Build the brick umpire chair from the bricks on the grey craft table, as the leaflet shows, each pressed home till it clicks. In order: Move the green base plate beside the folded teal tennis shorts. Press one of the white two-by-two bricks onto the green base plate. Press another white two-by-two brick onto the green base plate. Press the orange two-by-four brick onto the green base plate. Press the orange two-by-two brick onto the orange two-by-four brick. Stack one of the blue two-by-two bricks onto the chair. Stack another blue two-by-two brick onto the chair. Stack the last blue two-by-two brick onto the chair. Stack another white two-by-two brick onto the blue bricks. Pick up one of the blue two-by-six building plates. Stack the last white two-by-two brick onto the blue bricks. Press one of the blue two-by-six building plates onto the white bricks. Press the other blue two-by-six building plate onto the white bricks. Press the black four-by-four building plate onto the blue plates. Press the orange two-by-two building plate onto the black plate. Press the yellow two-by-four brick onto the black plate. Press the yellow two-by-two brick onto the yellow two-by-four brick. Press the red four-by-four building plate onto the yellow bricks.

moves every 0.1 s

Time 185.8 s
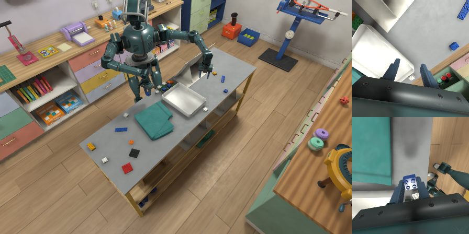C553 R439805543500600500414499552030e367736558 L560781568500600500599500484054e536729639

B482539480
L500500500 B482539481
B482538481
B483537481
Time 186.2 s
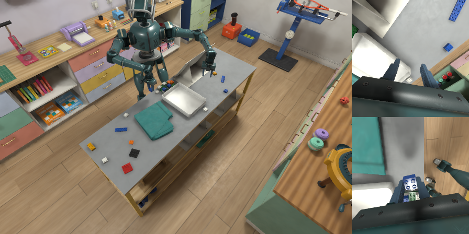C553 R444805554500600500417499556030e374736575 L566781573500600500598500479054e548729646

B483536482
B484535482
B484533483
B485531484
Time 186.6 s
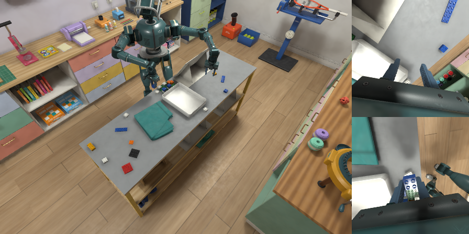C553 R450805566500600500421500561030e380736590 L573780577500600500596500473054e558729651

B486530485
B487528486
B487526487
B488524487
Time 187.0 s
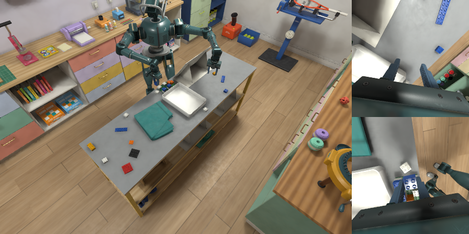C553 R454805573500600500423499564030e387736602 L577780580500600500595500469054e567729654

B490522489
B491519490
B492517492
B493514493
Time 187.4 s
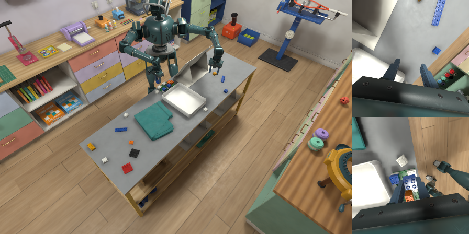C553 R458805579500600500425500567030e391736610 L581780582500600500594500466054e573729657

B494512494
B496509495
B497507497
B498504498
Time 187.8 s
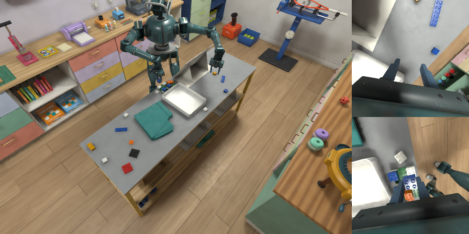C553 R460805582500600500426500568030e394736613 L583780583500600500594500465054e576729658

hold
hold
hold
hold
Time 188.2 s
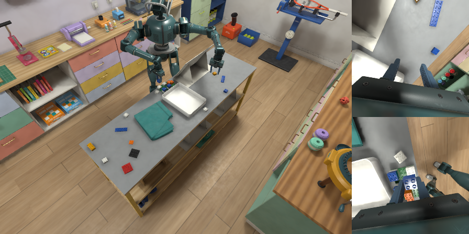C553 R460805582500600500427499568030e394736614 L583780583500600500594500465054e576729658

R501508501
R502516501
R502517501
R502514501
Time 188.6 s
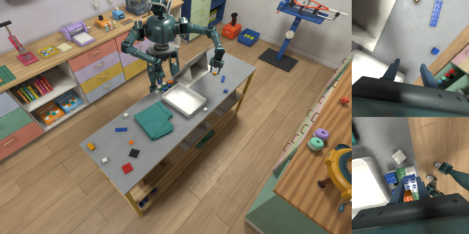C553 R461811583500600500426499568030e395738613 L583780583500600500594500465054e576729658

R501509501
hold
hold
hold
R496502498
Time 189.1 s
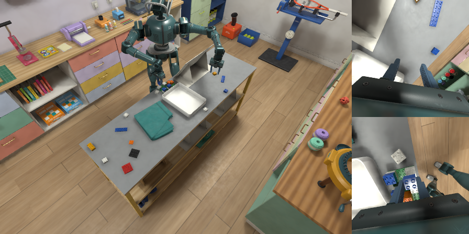C553 R461813583500600500426499568030e395739613 L583780583500600500594500465054e576729658

R493504496
R495508497
R499510500
R501511501
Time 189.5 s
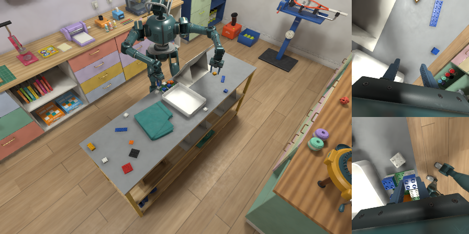C553 R459815582500600500427499568030e394741613 L583780583500600500594500465054e576729658

R500511500
hold
R500502500
hold
hold
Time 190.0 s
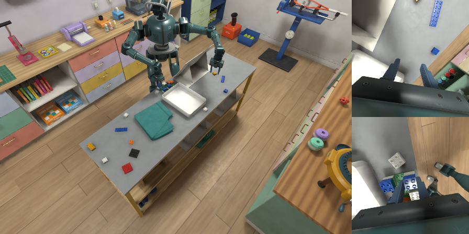C553 R459819582500600500427499568030e394743613 L583780583500600500594500465054e576729658

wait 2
R500501500500501500500
R500503500
R500505500
R500506500
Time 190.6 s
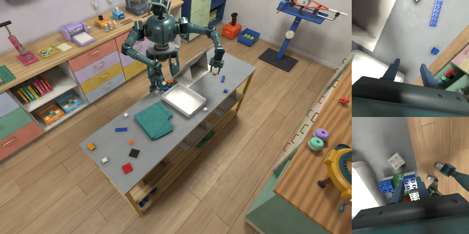C553 R459819582500600500427499568030e394743613 L583780583500600500594500465054e576729658

R500508500
R500510500
R500510500
R500510500
hold
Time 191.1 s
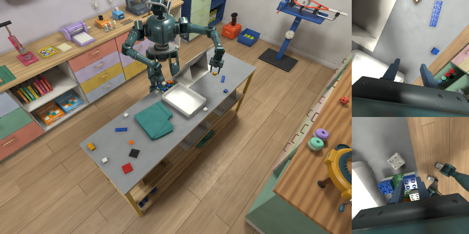C553 R459820582500600500427499568030e395744613 L583780583500600500594500465054e576729658

hold
R500505500 L500490499
R500501500500500500512 L500478499
R500500500 L500467500
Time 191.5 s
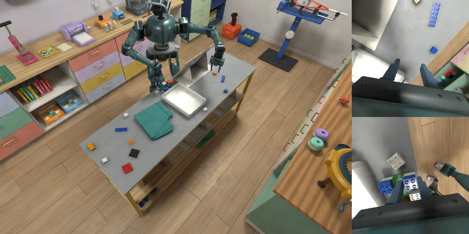C553 R459820582500600501427499568040e395744613 L583774583499600500594500465054e576727658

R500498500 L501462501
R500491500 L501461500
R501484502 L500464500
R508475511 L500471501
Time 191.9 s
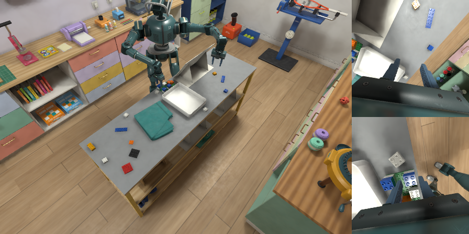C553 R460816583500600501427499568042e394742613 L583757583499600500594501465054e571721656

R517469522 L500478501
R527473534 L501489500
R533481543e520483499
R536487548
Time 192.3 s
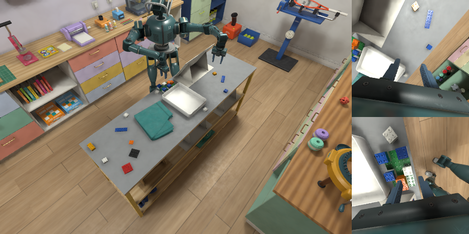C553 R470805596500600500427500568042e399735613 L583753583499600500594501465054e568719654

R536491549501500500512
R534495546
R530498540
R523504531 L500500500
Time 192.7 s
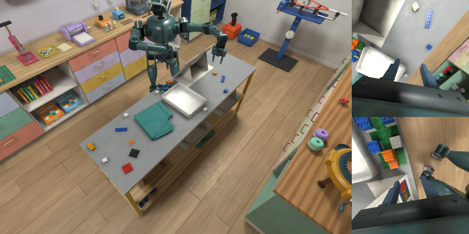C553 R486803618500600500427500568054e411732613 L584753583499600500594501465054e568719654

R516508521
R508507510
hold
hold
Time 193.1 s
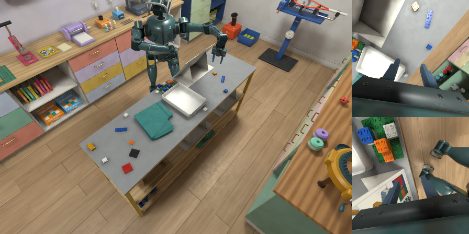C553 R489805622500600500427500568054e416733613 L584753583499600500594501465054e568719654

hold
B499500499
B496501496
B491503491
B486506486
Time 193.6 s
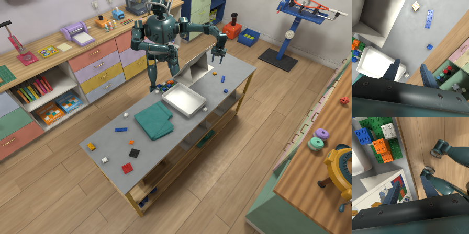C553 R488805624500600501428499569054e415733616 L582753584499600500593501464054e568719655

B481507481
B477509477
B473511473
B468512468
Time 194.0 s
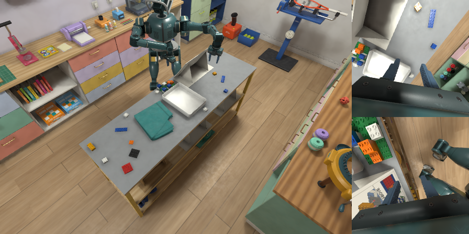C553 R484805632500600501433500574054e411733630 L575753586500600500590501457054e566719658

B464514464
L499499501 B461516460
B458517456
B454519453
